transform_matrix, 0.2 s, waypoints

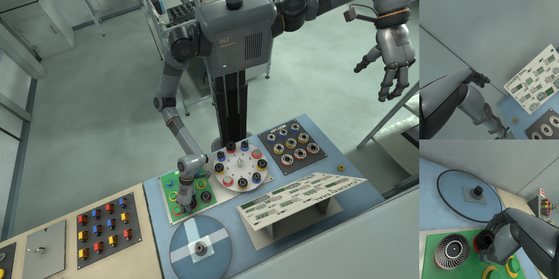R 526 -384 6, -1 0 -100, 82 -57 0, 47, tips 17 14 123, 26 78 125, 6 78 125, -14 43 56. L 501 252 491, 0 0 -100, -100 0 0, 96, tips 17 13 122, 29 -106 123, 6 -107 125, -13 -40 67. Base. Camera 829 -240 932, -55 2 -83, 24 96 -14
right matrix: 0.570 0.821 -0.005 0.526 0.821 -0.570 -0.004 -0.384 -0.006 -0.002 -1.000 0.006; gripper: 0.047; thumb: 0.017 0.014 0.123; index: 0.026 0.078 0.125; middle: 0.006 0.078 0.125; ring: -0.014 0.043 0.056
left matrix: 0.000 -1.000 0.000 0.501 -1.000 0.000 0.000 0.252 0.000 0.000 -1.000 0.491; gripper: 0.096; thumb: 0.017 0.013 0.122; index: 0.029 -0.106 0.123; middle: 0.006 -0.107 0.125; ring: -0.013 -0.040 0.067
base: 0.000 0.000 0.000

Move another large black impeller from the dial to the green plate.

right matrix: 0.571 0.821 -0.005 0.526 0.821 -0.571 -0.004 -0.384 -0.006 -0.002 -1.000 0.005; gripper: 0.032; thumb: 0.017 0.025 0.122; index: 0.026 0.073 0.124; middle: 0.006 0.073 0.124; ring: -0.013 0.043 0.056
